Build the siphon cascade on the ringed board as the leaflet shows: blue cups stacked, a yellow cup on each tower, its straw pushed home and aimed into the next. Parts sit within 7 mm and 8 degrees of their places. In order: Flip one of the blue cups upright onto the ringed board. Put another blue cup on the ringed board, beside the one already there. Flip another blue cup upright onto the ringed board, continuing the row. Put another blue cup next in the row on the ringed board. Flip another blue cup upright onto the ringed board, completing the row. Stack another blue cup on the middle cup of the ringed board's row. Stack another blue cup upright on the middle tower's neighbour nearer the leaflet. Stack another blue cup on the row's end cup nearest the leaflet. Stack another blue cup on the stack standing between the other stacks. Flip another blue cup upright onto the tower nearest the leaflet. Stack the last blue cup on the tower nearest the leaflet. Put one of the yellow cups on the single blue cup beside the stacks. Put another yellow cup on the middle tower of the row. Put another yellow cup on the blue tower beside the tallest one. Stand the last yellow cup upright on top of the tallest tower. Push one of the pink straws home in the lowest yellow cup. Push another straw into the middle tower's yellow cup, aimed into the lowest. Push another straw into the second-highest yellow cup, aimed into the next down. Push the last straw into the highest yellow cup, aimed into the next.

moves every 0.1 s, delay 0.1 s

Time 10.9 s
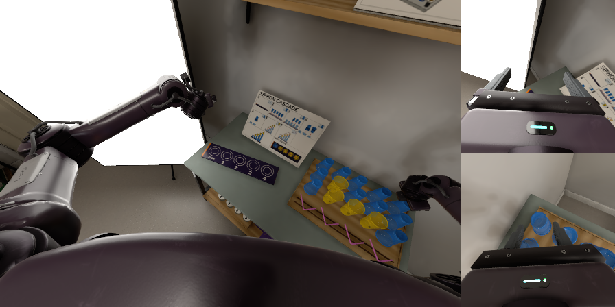C556 R695669300564577503497506400060e621579234 L463606388487557581596486525110e399569299

R505508499496489497500
R500505499
hold
hold
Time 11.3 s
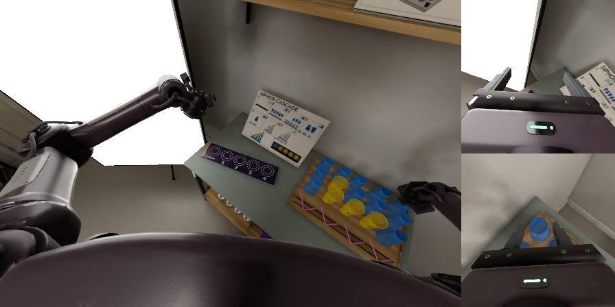C556 R698672300565575508512500401060e621579234 L463606389487557581596486525110e399569299

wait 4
R498498498
hold
hold
R500501498
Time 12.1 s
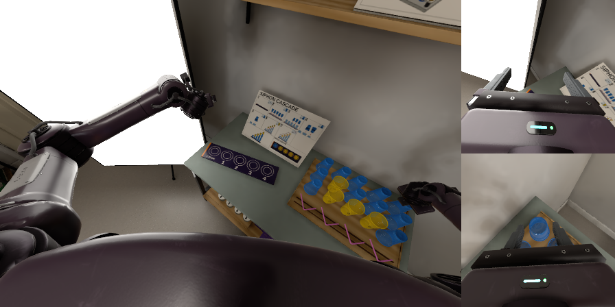C556 R698672299565575508512500401060e622579234 L463606389487557581596486525110e399569299

R502504499
R503508499500500501500
R503511499
R501511499
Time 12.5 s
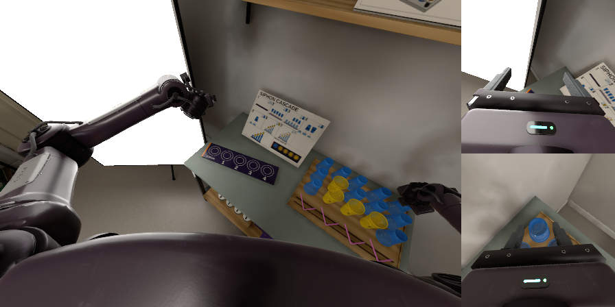C556 R699674299565576508512500401060e621581236 L463606389487557581596486525110e400569299

R499509499
R499505499
R498502499
hold
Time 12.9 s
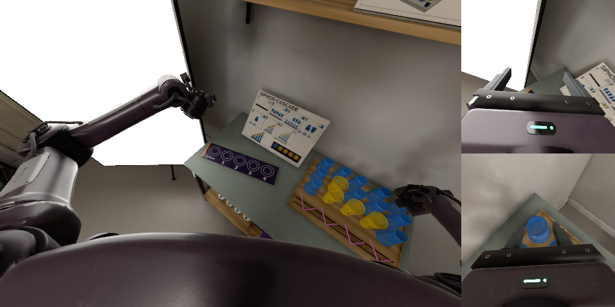C556 R700679299565576508512500401060e618584238 L463606388487557581596486525110e399569299

hold
R499498499500500500488
hold
hold
